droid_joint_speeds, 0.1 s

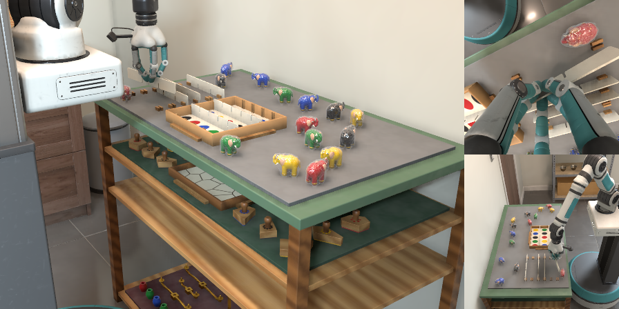R joints -40 30 114 0 36 28, 430 312 95, 0 1 -100, 98 20 0, 9, tips 0 -9 147, 10 -3 148, 8 12 147, -8 12 147, -10 -3 149. Torso joints 679. Base. Camera -309 -1164 522, 53 76 -38, 82 -57 0

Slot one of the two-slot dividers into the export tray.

[0.36, -0.15, 0.24, -0.02, -0.16, -1.52, 1.00, 0.000, 0.000, 0.000, 0.000, 0.000, 0.000, 0.000, 0.000, 0.000, 0.000, 0.000, 0.000, 0.000, 0.000, 0.000, 0.000, 0.000, 0.000, 0.00]
